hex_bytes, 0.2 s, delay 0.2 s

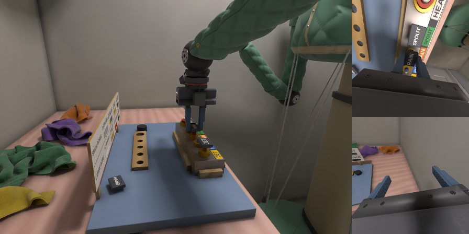R 115 22 1061, -91 37 18, 5 -34 94, 110. L 60 217 574, 0 100 0, 99 0 17, 29. Camera 322, 0 31 95, 100 -1 0

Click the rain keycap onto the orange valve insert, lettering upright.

8017FF7F98008008000008067FE7C38008008009F5
